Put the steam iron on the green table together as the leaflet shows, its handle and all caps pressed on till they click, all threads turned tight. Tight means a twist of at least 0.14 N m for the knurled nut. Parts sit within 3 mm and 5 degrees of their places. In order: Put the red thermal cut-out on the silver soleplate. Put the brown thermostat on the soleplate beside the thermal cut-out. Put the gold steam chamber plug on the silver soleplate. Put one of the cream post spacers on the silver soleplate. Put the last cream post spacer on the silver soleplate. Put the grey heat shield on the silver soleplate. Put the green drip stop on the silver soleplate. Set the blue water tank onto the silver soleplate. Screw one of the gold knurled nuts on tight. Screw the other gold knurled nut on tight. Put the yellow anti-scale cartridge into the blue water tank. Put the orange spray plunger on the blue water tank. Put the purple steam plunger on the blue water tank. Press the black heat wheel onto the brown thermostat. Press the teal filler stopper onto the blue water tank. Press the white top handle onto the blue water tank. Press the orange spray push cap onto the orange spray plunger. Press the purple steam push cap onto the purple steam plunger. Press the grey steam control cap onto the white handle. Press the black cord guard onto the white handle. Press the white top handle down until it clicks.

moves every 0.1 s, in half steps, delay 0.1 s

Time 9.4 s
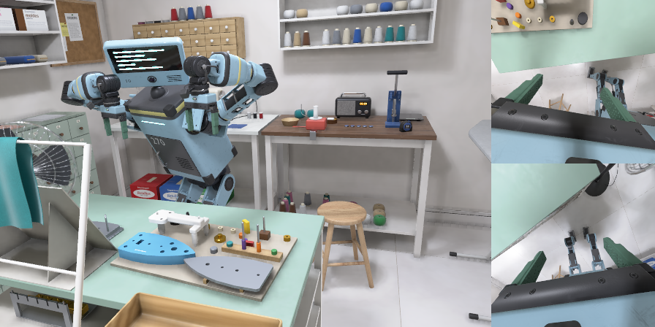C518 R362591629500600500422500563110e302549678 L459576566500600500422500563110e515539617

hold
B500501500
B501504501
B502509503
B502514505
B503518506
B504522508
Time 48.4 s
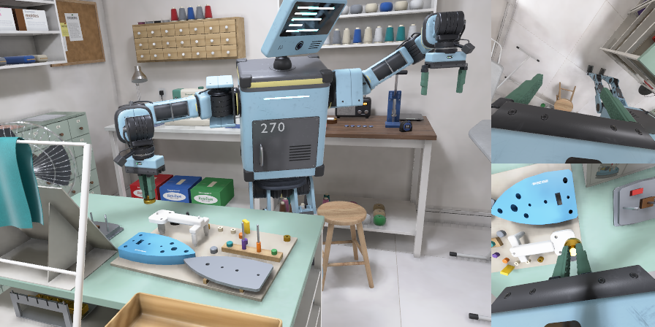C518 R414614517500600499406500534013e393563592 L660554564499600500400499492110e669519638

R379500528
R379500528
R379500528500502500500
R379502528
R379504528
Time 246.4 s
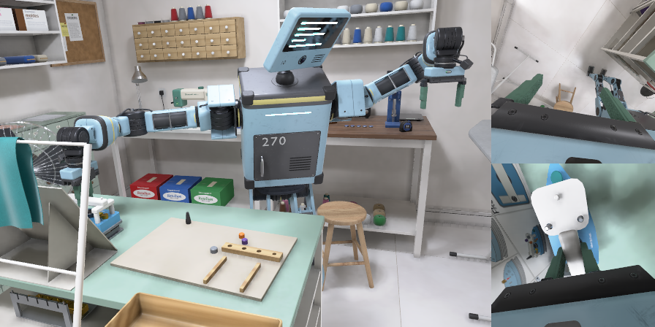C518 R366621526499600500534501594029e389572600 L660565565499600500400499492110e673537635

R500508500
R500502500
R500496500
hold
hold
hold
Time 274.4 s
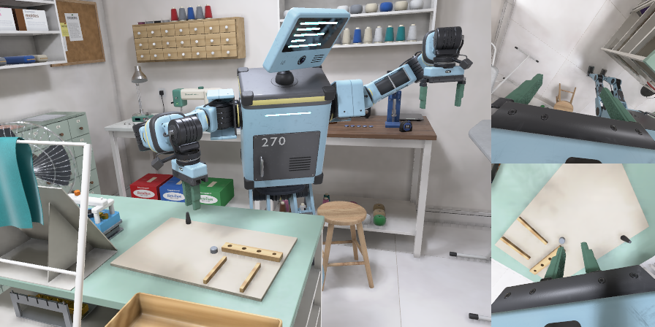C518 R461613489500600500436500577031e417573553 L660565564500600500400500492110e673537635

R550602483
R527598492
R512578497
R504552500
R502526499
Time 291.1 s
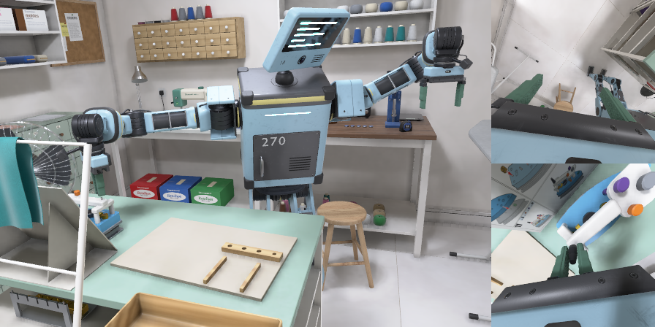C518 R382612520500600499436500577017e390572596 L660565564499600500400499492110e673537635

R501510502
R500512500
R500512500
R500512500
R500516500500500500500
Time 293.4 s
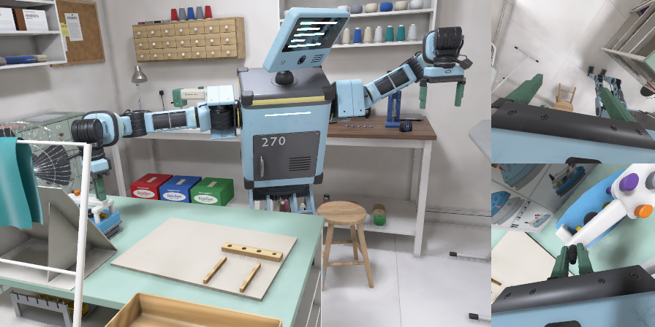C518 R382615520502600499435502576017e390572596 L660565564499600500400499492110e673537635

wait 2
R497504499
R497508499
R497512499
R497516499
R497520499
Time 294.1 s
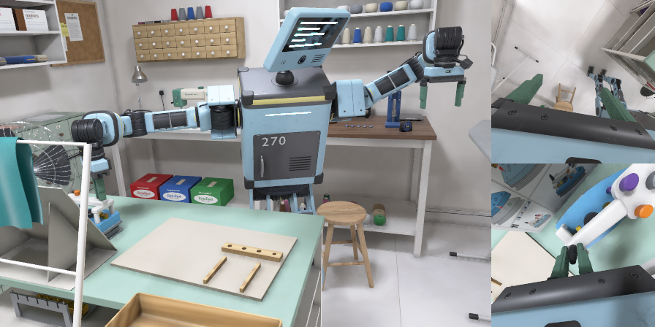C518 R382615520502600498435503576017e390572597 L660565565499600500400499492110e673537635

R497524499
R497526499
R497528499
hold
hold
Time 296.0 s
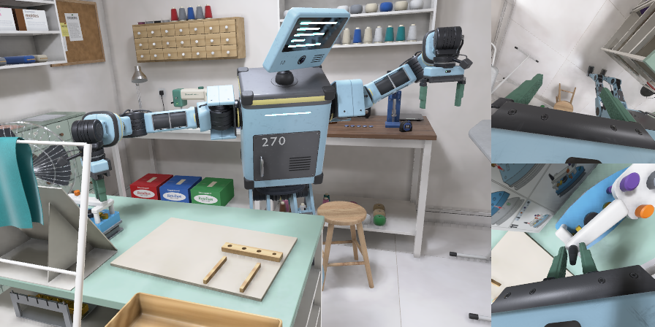C518 R382616520502600499435502576027e390573597 L660565564499600500400499492110e673537635

hold
R500496500
R500484500
R500466500
R500446500
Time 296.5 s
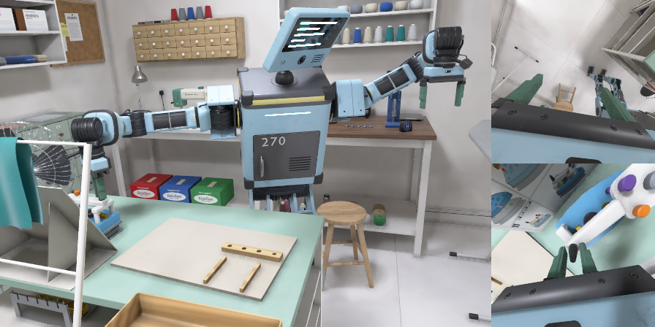C518 R382612520502600499435502576025e390572596 L660565564499600500400499492110e673537635

R507428501
R519416509
R528416513502500499540
R534440517502500499540e498484501
R536468521500500500540e496484515
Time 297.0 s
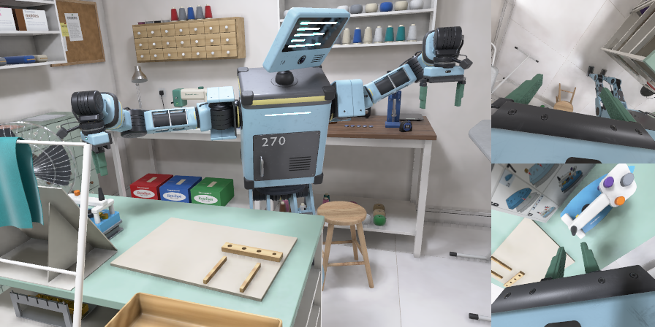C518 R386593522502600499435502576037e391571593 L660565564500600500400500492110e673537635

R534482526e492490521
R536486525e492490521
R535486523e493490519
R526492519e496494515
R516500515e498500510
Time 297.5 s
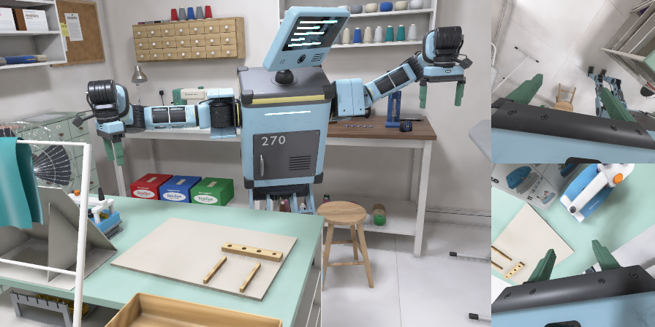C518 R396588528502600499435502576070e390567598 L660565564500600500400500492110e673537636

R510500513e497500508
R508500512e497500508
R508500512e498500510
R510502513e498500510
R510500513e498500510
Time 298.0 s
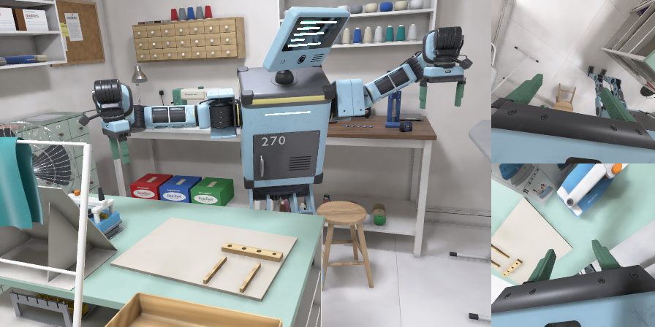C518 R399588532502600499435502576070e389567602 L660565564499600500400499492110e673537636

R508500512
R508500512
R508502507
hold
hold
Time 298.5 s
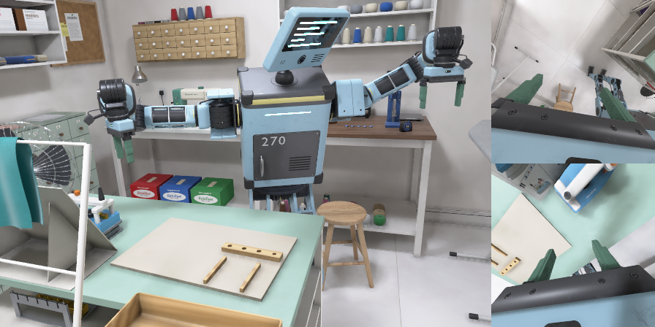C518 R401588534502600499435502576070e389567604 L660565564499600500400499492110e673537636

R500500500
hold
hold
hold
hold
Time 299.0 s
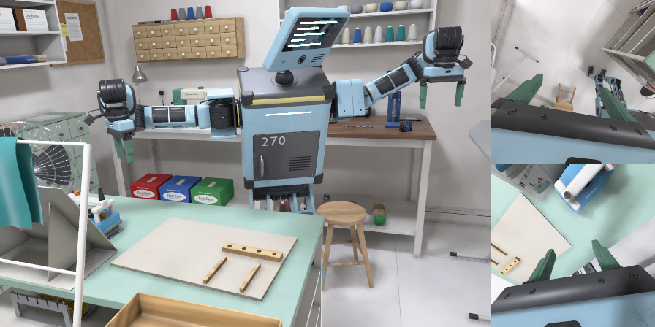C518 R401588534502600499435502576070e389567604 L660565564499600500400499492110e673537636

hold
hold
hold
hold
hold
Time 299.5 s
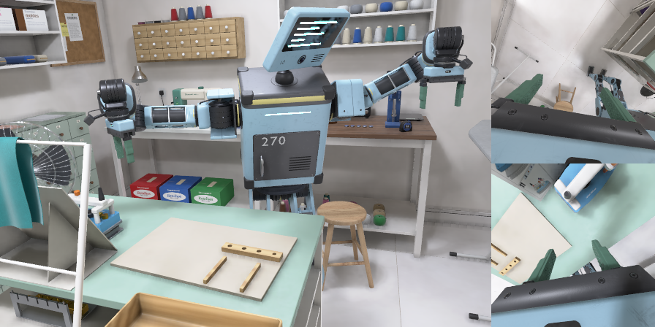C518 R401588534502600499435502576070e389567604 L660565564499600500400499492110e673537636

done
